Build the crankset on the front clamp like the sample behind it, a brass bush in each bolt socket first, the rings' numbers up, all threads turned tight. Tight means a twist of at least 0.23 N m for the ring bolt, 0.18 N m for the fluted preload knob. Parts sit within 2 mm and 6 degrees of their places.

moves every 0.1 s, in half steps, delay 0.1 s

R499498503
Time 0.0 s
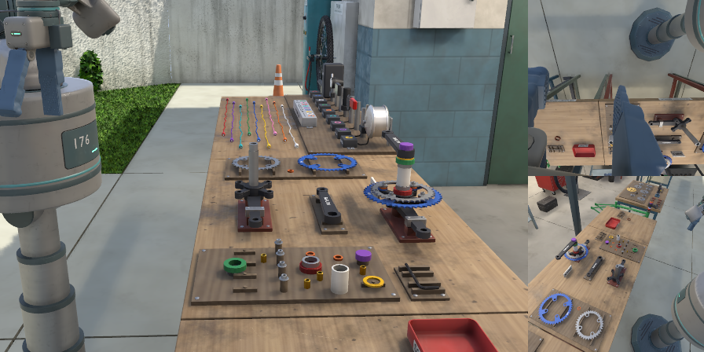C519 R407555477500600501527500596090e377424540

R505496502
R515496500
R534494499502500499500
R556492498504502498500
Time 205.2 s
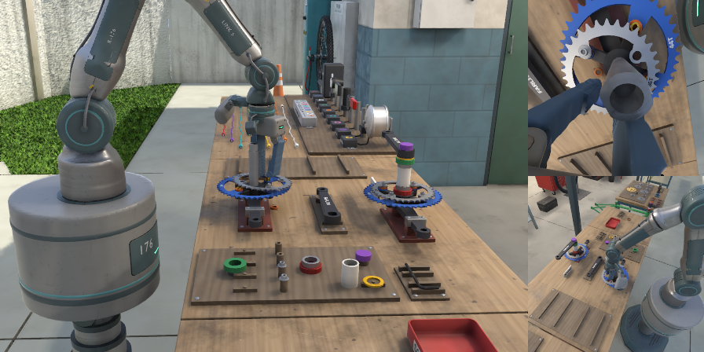C519 R495617583500600500422500562024e432482573

R537500532
R541500546
R521498535
R489498505
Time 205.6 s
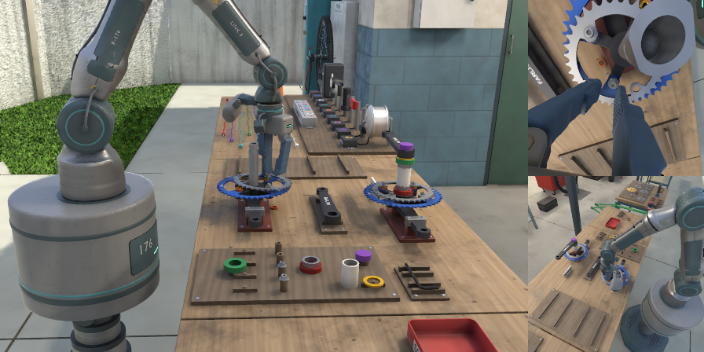C519 R501617589499600499422500562024e436484575

R458498468
R460496452
R488496462
R517498495
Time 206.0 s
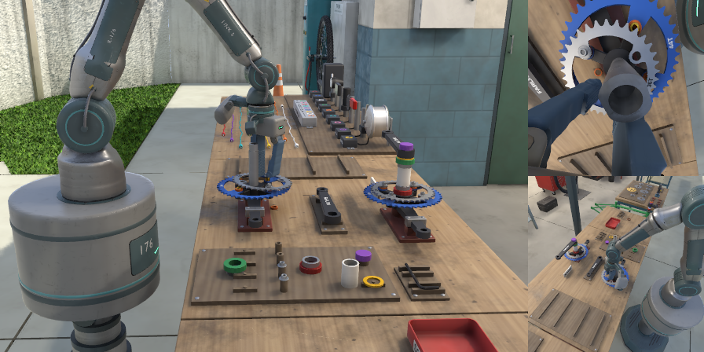C519 R495617583500600500422500562024e432482573

R538500534
R542500548
R521498535
R488498503
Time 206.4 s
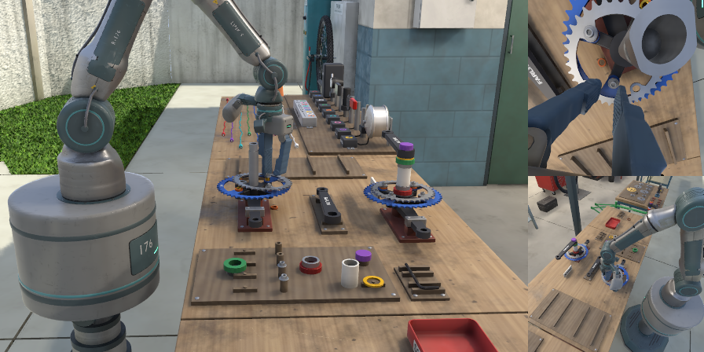C519 R501617589499600499422500562024e436484575

R458496468
R461496453
R489498463
R517500495
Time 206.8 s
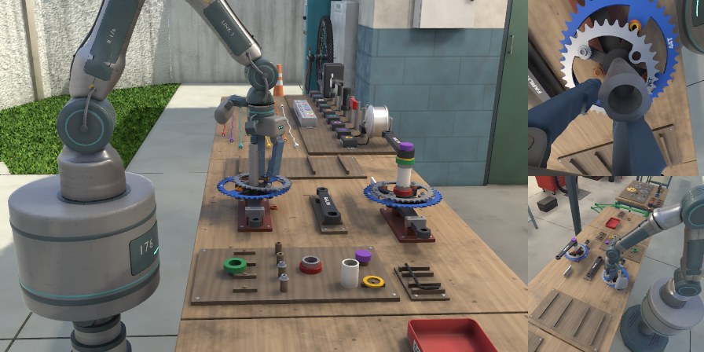C519 R496617584500600500422500562024e432482573

R537498532
R542498548
R522498536
R489498505
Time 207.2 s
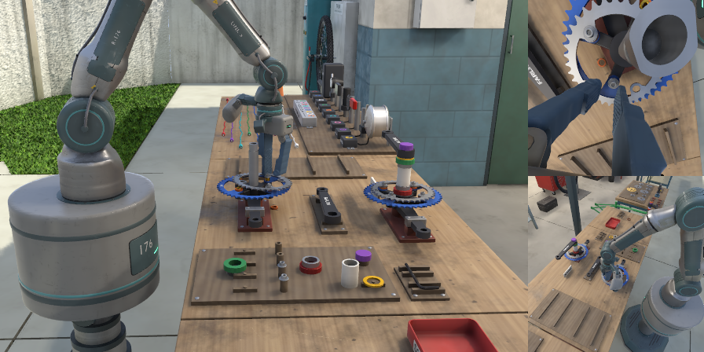C519 R501618589499600499422500562024e436484575

R460498467
R462496451
R486496462
R517498495
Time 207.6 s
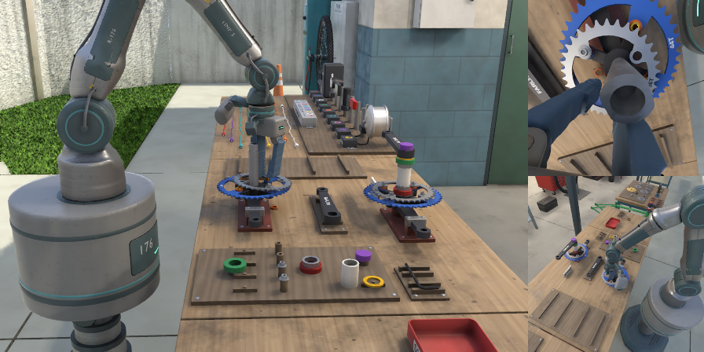C519 R496617583500600500422500562024e432483573

R538500534
R545500546
R533498527
R516498506
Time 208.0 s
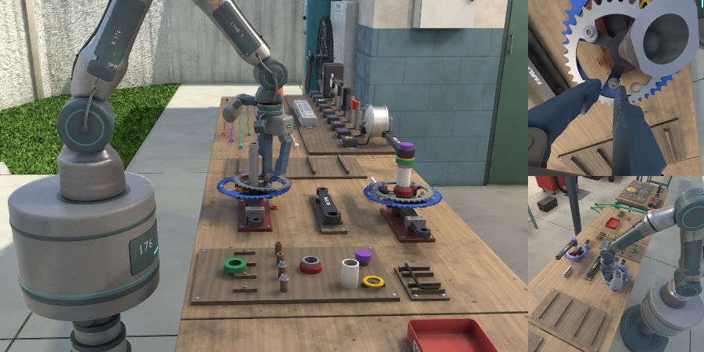C519 R501618589499600500422499562024e436484575

hold
hold
R484496504
R476496504
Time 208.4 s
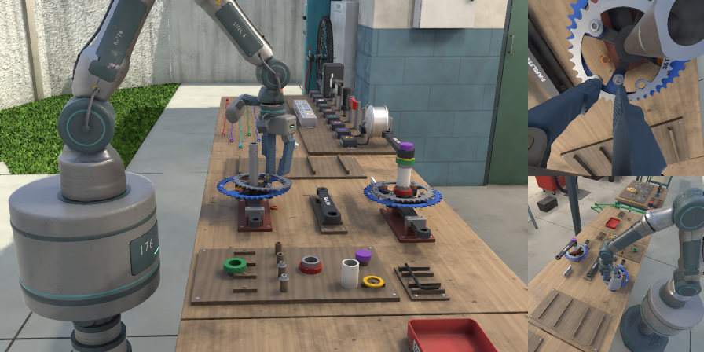C519 R503618589500600499422500562024e437485575

R462498481
R457498455
R477498455
R506498478
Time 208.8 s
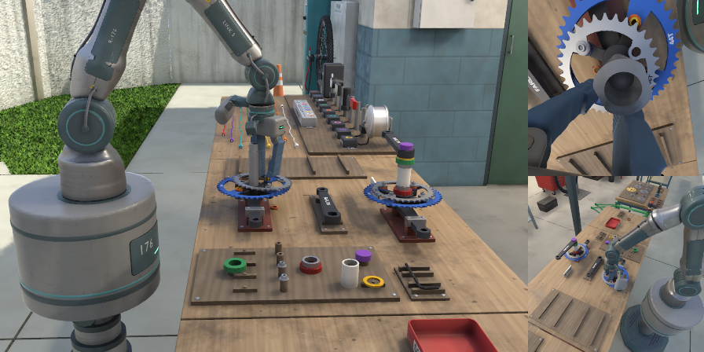C519 R495618584500600500422500562024e432483573

R531498517
R541498546
R528498542
R500498520
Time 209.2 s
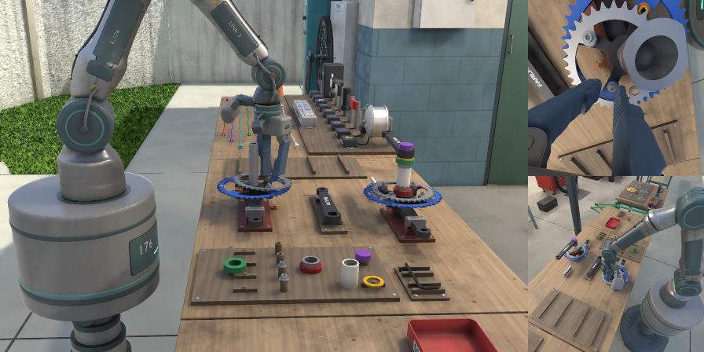C519 R500618588499600499421500562024e436484574

R468498481
R457496455
R475496456
R505498481
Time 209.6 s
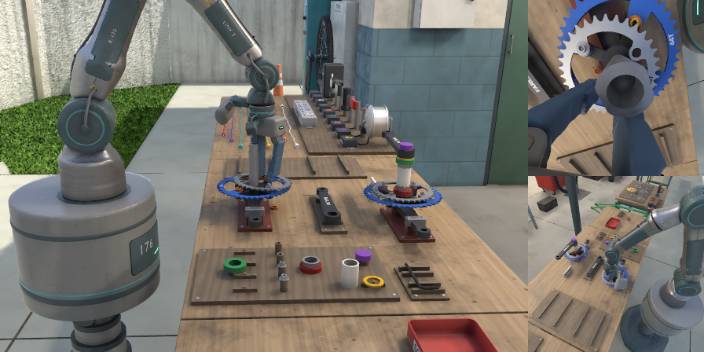C519 R496618585500600499422500562024e432483573

R532498519
R541498546
R528498542
R500498520
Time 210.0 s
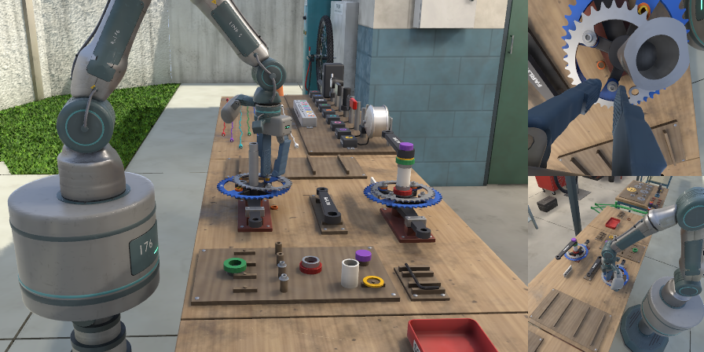C519 R500618588499600499422499562024e436484574

R469496483
R457496455
R475498456
R504498479
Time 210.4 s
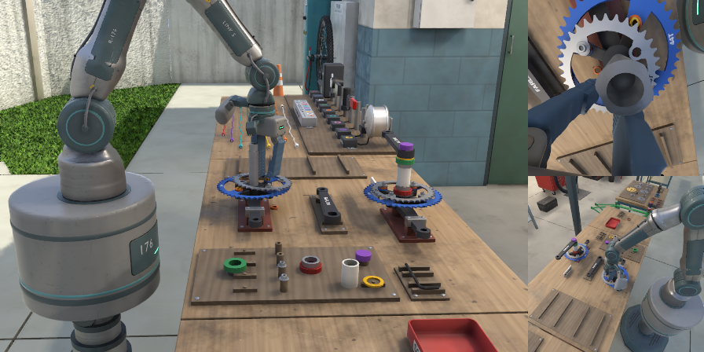C519 R495618584500600500422500562024e432483573

R531498517
R541498546
R521500545
R492500523
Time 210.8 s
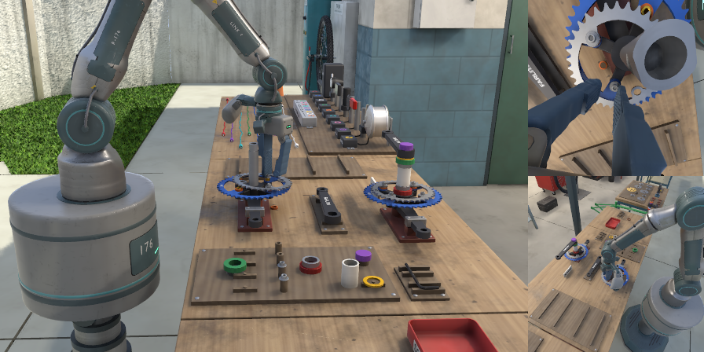C519 R501618588499600499422500562024e436484574

R464498482
R458496452
R477496455
R506498478
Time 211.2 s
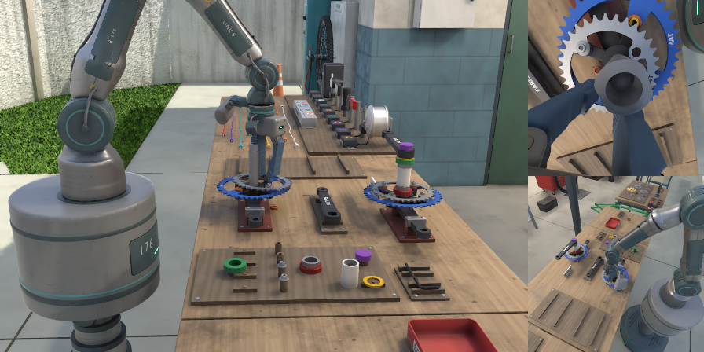C519 R495617584500600500422500562024e432483573

R531500517
R539498547
R523498549
R493500525
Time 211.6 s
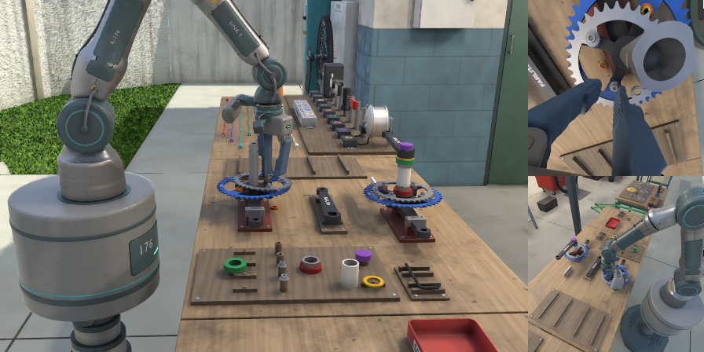C519 R500617587500600500422500562024e436484574

R464498482
R458496452
R476496454
R506498478
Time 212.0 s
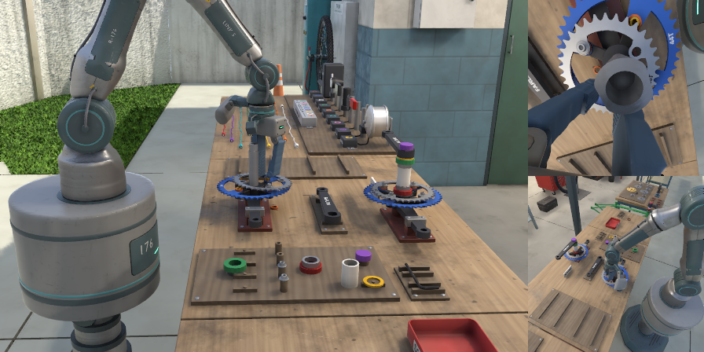C519 R496618585500600499421500562024e432483574

R531500517
R537500547
R521498545
R496498526
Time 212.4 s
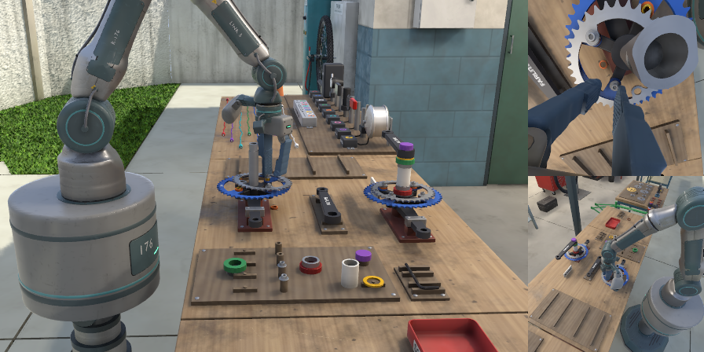C519 R501618588500600499422500562024e436484574

R486498508
hold
R497498499
hold
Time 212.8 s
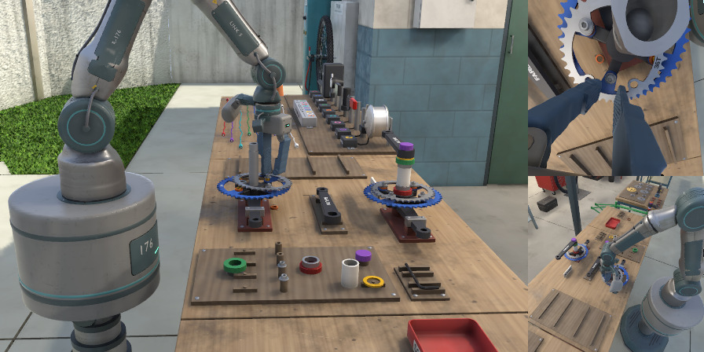C519 R500618590500600499422500562024e435484576

hold
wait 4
R507498491
R509498481
R488498460
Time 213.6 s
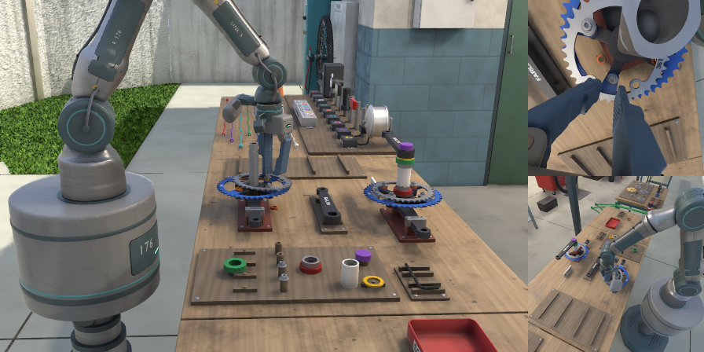C519 R501618589500600499422500562024e436484576

R462498444
R461498453
R478498490
R512498534
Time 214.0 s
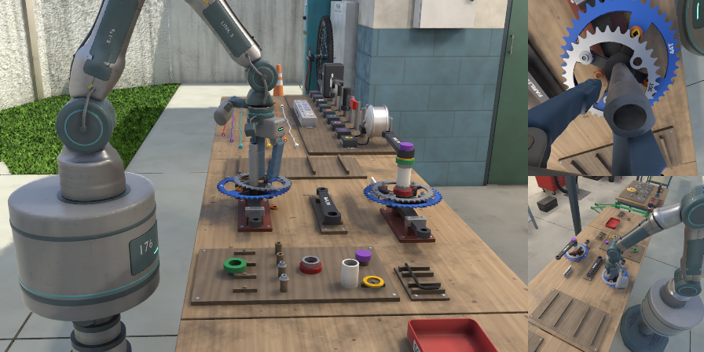C519 R495618582500600500422500562024e432482572

R536496556
R537498537
R519498499
R483496459
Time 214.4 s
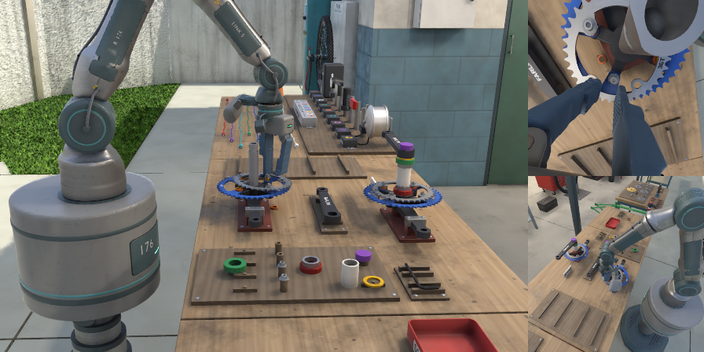C519 R501618590499600499422500562024e436484576

R458496442
R458496450
R478496490
R512498534
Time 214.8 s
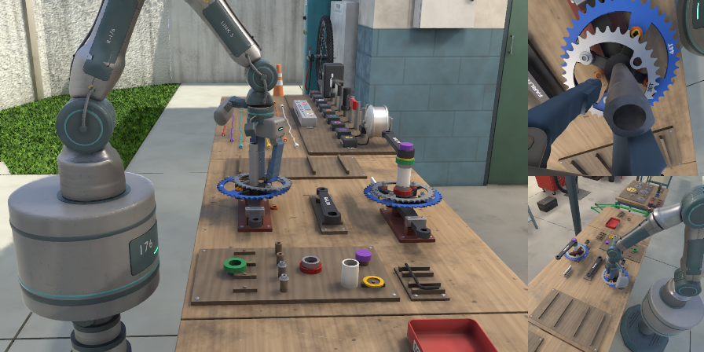C519 R495618582500600500422500562024e432482572

R536498556
R537498537
R519496499
R483496459
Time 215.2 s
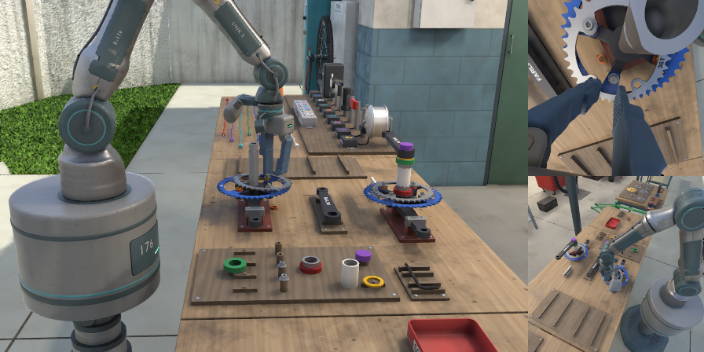C519 R501618590499600499422500562024e436484576

R458496442
R457496449
R478498490
R512498534
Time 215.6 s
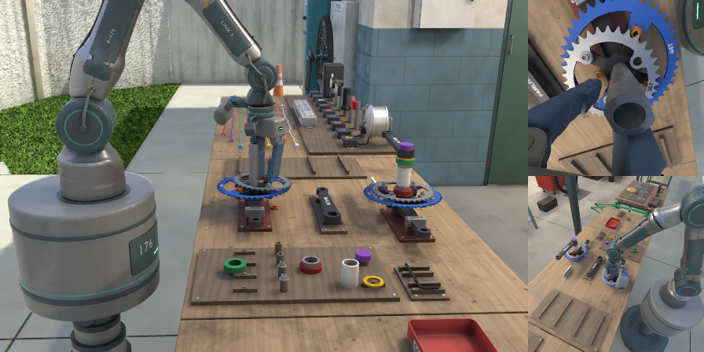C519 R495617582500600500422500562024e432482572

R536498556
R536498535
R518498497
R483496459
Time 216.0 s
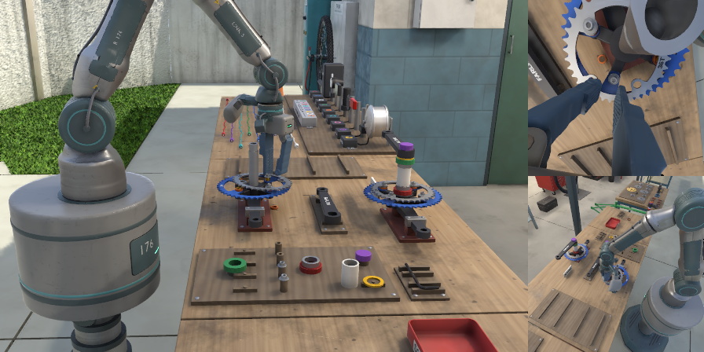C519 R502618590499600499422500562024e436484576

R458496442
R458496450
R478496490
R512498534
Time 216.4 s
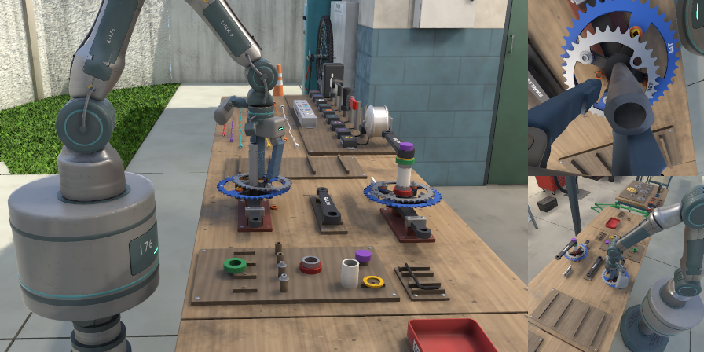C519 R495617582500600500422500562024e432482572

R536498556
R536498535
R518496497
R483496459
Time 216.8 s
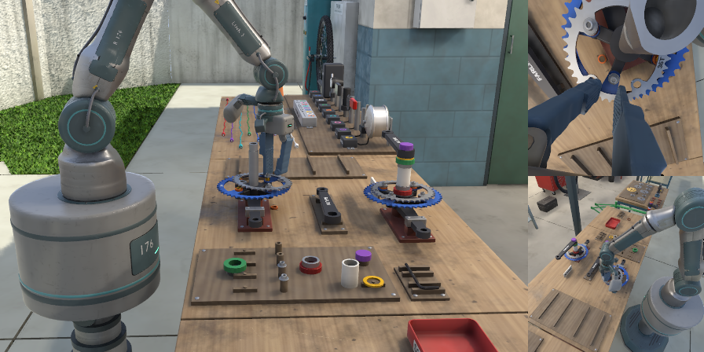C519 R502618590499600499422500562024e436484576

R459496443
R458496450
R478498490
R512498534
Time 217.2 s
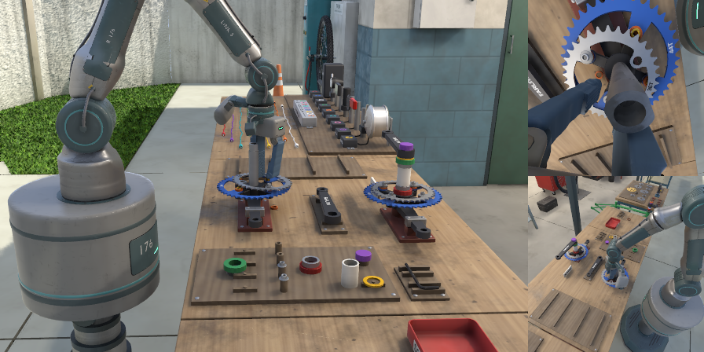C519 R495617582500600500422500562024e432482572

R536498556
R536498535
R518498497
R483496459
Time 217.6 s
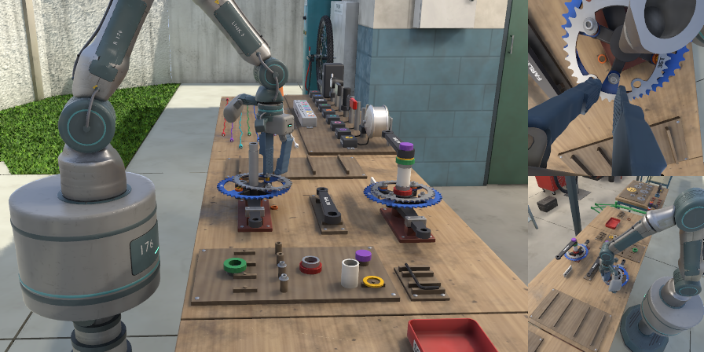C519 R502618590499600499422500562024e436484576

R456496442
R457496449
R478496488
R501498523
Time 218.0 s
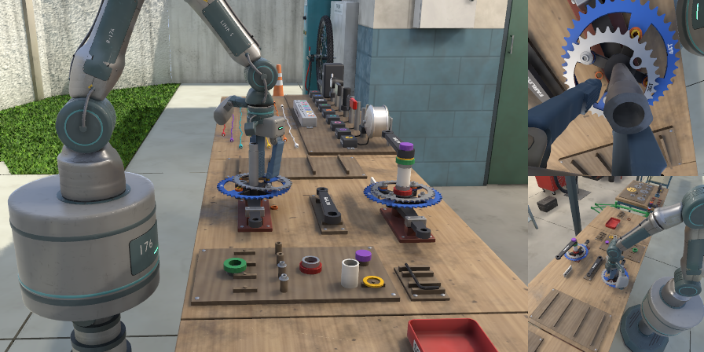C519 R495617582500600500422500562024e432482572

R516496534
R514496522
R503498507
hold
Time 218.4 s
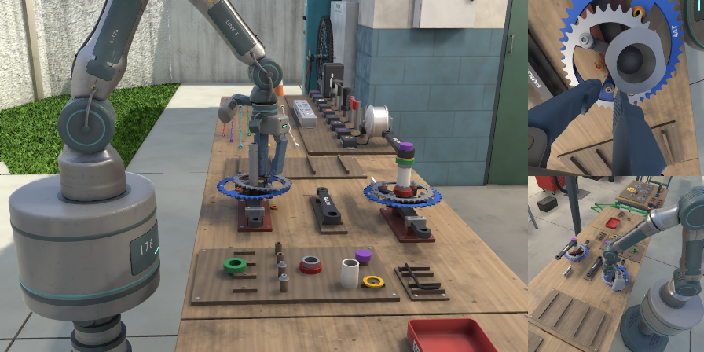C519 R498617587500600499422500562024e433483574

hold
hold
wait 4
R509496511
R519496520
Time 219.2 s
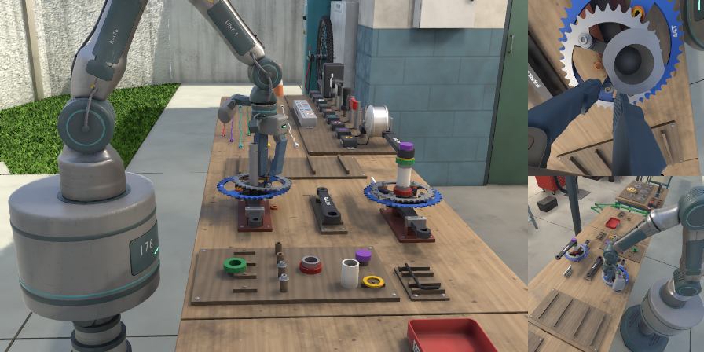C519 R498617587500600499422500562024e433483574

R522498510
R513498490
R486498460
R459496443
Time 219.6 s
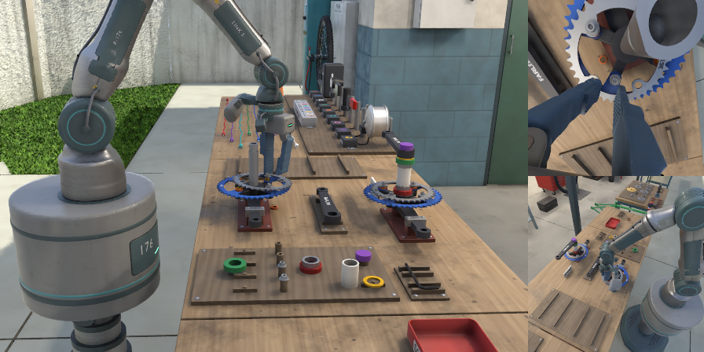C519 R502617589499600499422500562024e436484575

R460498450
R478498490
R512498534
R536498556
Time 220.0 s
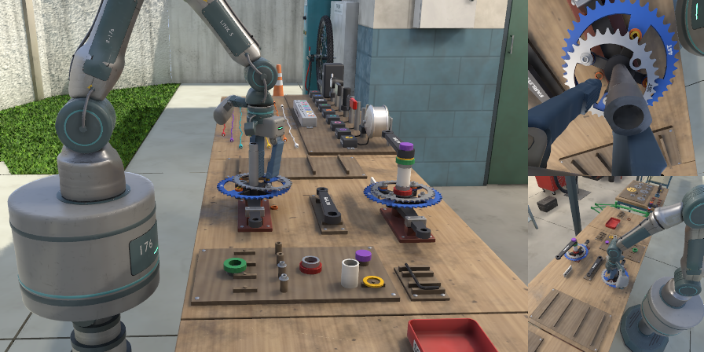C519 R495617582500600500422500562024e432482572

R536498535
R519498499
R485496459
R458496442
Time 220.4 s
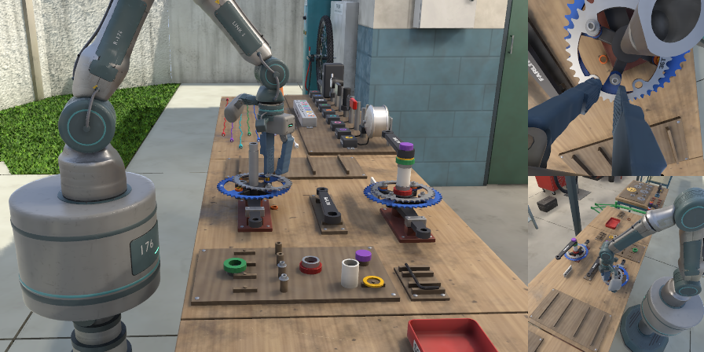C519 R502617589499600499422500562024e436484575

R460496452
R478496490
R495492513
R503486518
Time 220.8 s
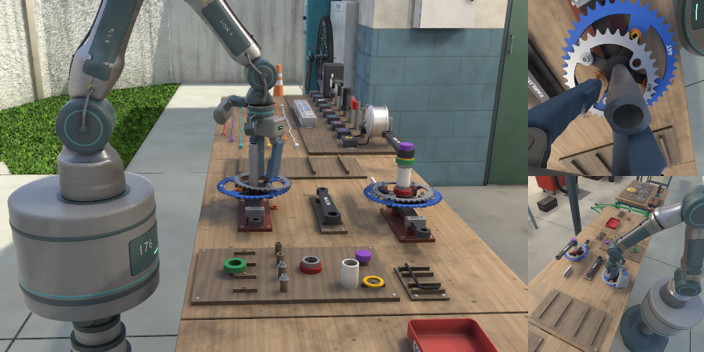C519 R495617582500600500422500562024e431482572

R504480509
R499482503501500502500
R497488499507506506500
R500494500512516514497
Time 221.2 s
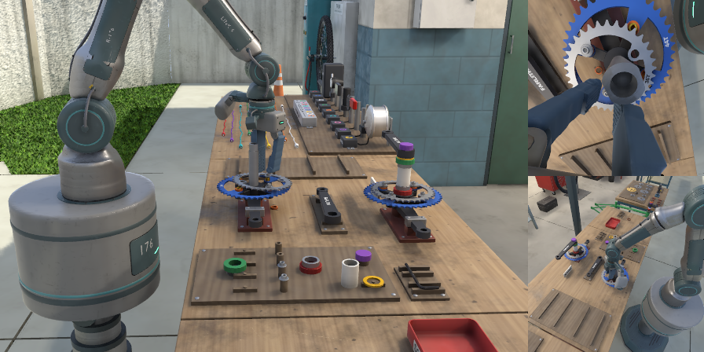C519 R496614585499600500422500562024e430482573

R502500499523530525500
R503500503535542531500
R504500505539546531500
R504498505539542527500
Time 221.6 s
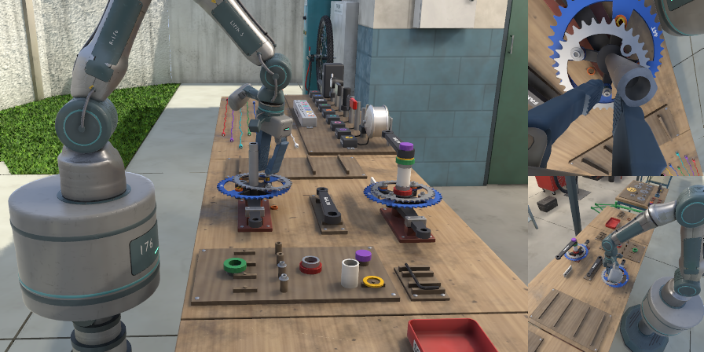C519 R496614585485597517437477575021e437485569

R504496505534536520500
R504496505530530516500
R503496503521520509500
R503498501513512505500
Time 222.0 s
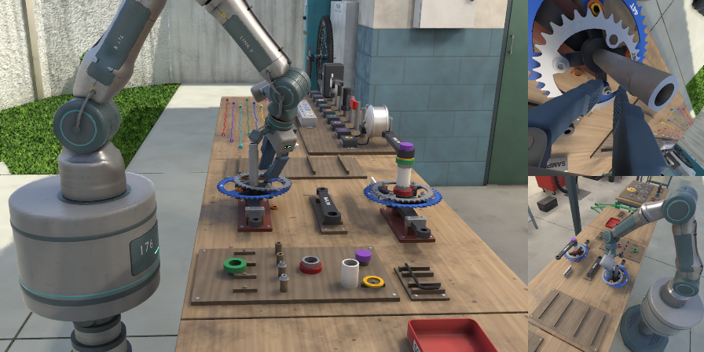C519 R498614586479587544463452579021e446489562

R498498501505506502500
hold
hold
hold
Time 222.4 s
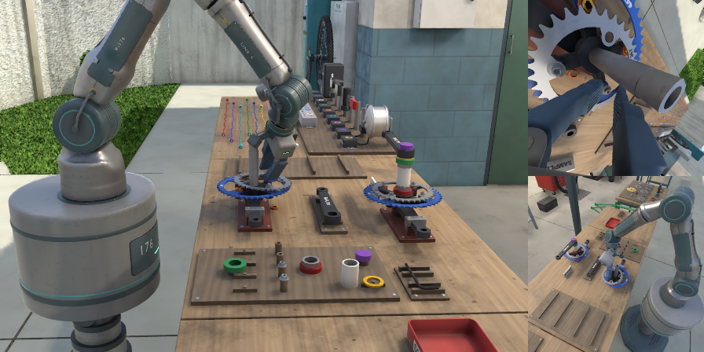C519 R498614587480583553471444577021e447490560

hold
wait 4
R498504501500500500496
R498510501
R499514498
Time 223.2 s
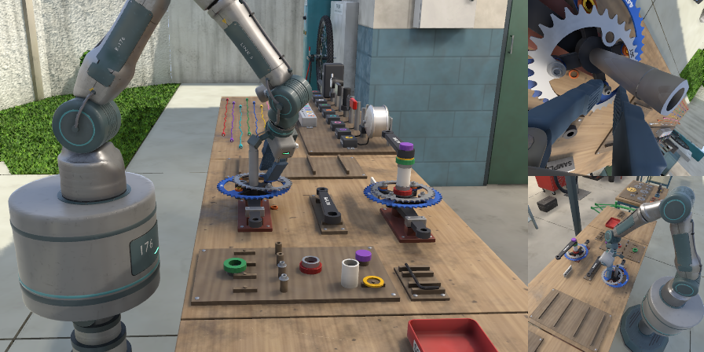C519 R498614587480583552471444577021e447490560

R499512498
R497508499
hold
R498500501
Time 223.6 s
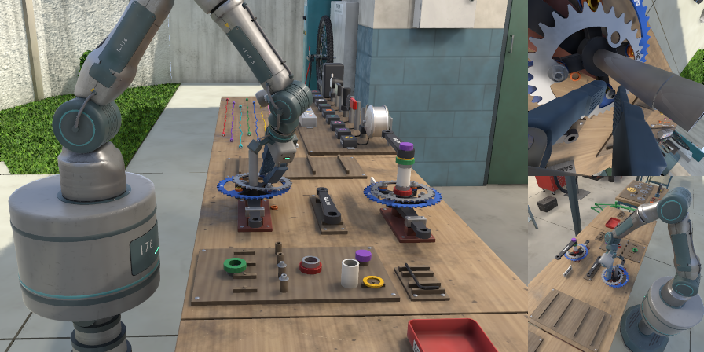C519 R498617586479583552471444577017e449491560

R500498500500500500492
hold
R497498499
hold
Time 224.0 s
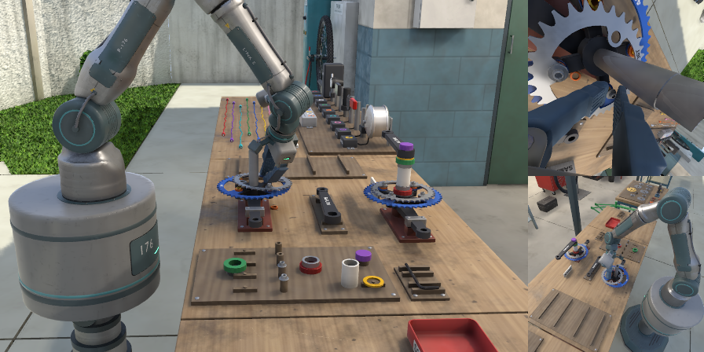C519 R499617587479583552471444577014e450492560

hold
R497498499502500499495
hold
hold
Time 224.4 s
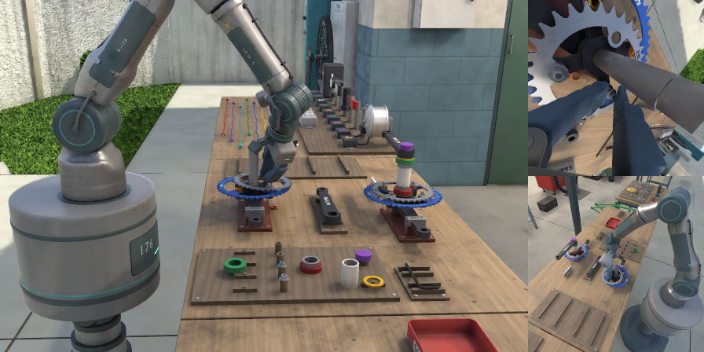C519 R499617586480582553471443577013e450492560

hold
R498496501
R498492501
R498490501
R497488499
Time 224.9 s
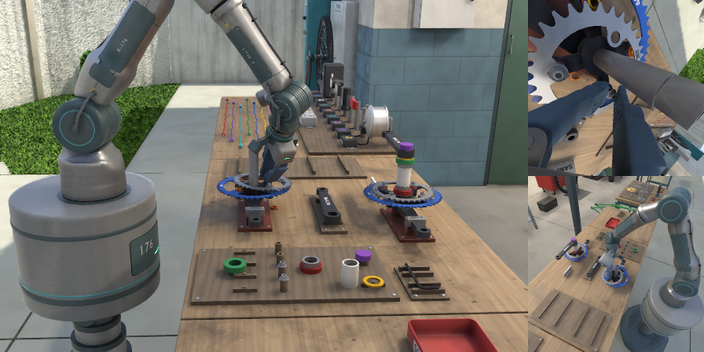C519 R499617587480582553471443577013e449491560

R497486499
R497486499
R498486501
R498488501
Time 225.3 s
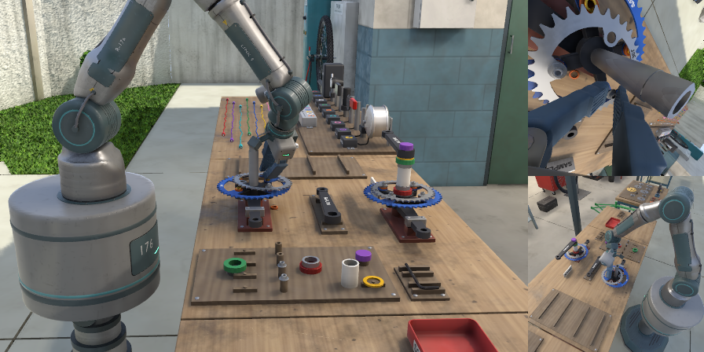C519 R498615586480582553471443577013e448491560

R498488501
R497488499
hold
hold
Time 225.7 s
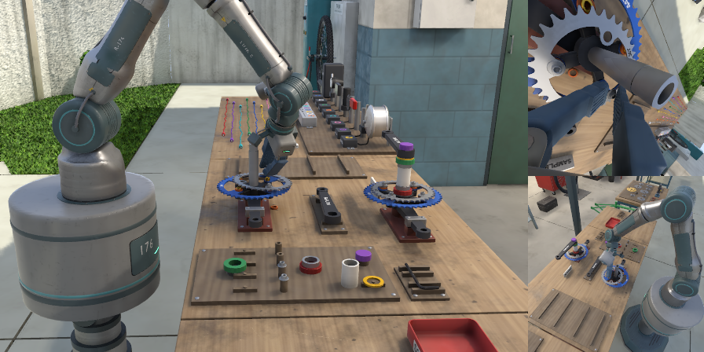C519 R498612587480582553471443577013e447490560

hold
R498486501
R498472501
R497456499
R498450496
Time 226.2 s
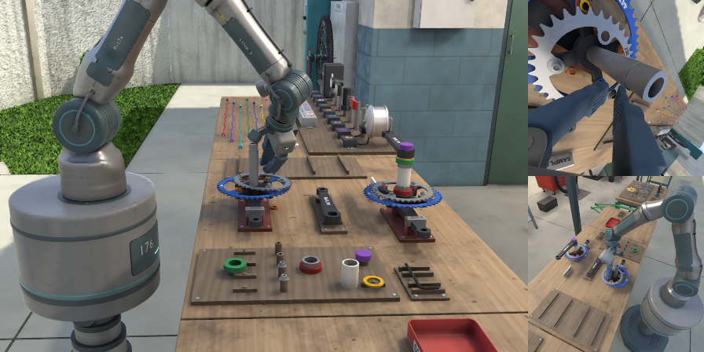C519 R499611587480582553471443577013e445489560

R500468480
R502494458
R505516424
R510522398501498502500
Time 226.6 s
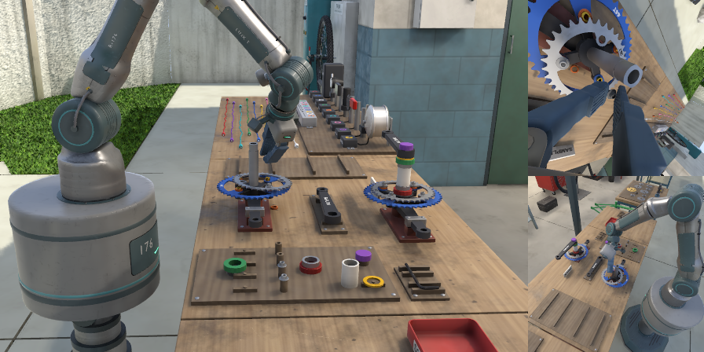C519 R499604584480582553471443577013e442487559

R511524385503498501500
R509526381
R509528381500500500500
R509528381
